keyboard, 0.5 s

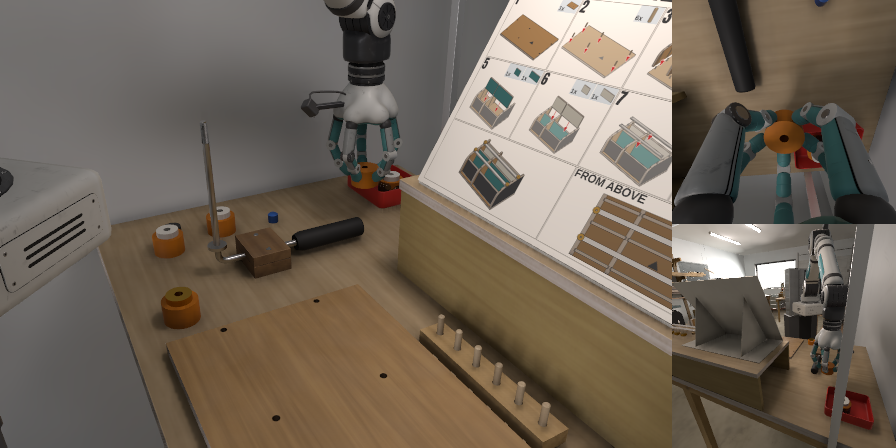R 48 360 917, 0 100 0, 52 0 85, 40, tips 0 -27 146, 27 -9 146, 17 23 146, -17 22 146, -28 -9 147. Base. Camera 455, 0 45 89, 100 0 0

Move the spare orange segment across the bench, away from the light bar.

> a63 f42 w44 e3 x14
